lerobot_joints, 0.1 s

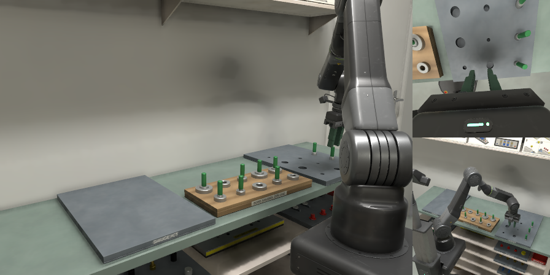R joints 49 40 82 7 53 -48, 378 -436 123, 14 -1 -99, -9 -100 -1, 29. Torso joints 501. Base. Camera -213 694 420, 74 -64 -23, -65 -76 0
{"j1.pos": 49.4, "j2.pos": 40.0, "j3.pos": 81.5, "j4.pos": 7.4, "j5.pos": 53.0, "j6.pos": -48.3, "grip.pos": 26, "t1.pos": 501.1, "forward.pos": 0.0, "left.pos": 0.0, "turn_left.pos": 0.0}

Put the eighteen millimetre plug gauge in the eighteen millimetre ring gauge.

{"j1.pos": 53.4, "j2.pos": 44.4, "j3.pos": 73.3, "j4.pos": 7.3, "j5.pos": 57.0, "j6.pos": -51.8, "grip.pos": 26, "t1.pos": 501.1, "forward.pos": 0.0, "left.pos": 0.0, "turn_left.pos": 0.0}
